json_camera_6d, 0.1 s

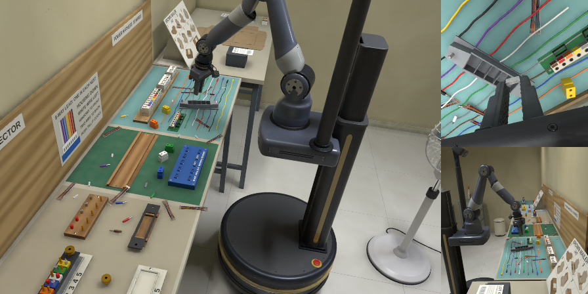R -98 -244 1702, -19 73 66, -54 48 -69, 17. Base. Camera 922, 8 -81 -59
{"arm": {"position": [-0.098, -0.244, 1.702], "rotation": [0.819, 0.489, -0.301, -0.541, 0.482, -0.689], "gripper": 0.017}, "base": [0.000, 0.000, 0.000]}

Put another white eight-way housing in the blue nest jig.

{"arm": {"position": [-0.100, -0.206, 1.651], "rotation": [0.844, 0.461, -0.274, -0.505, 0.510, -0.696], "gripper": 0.000}, "base": [0.000, 0.000, 0.000]}
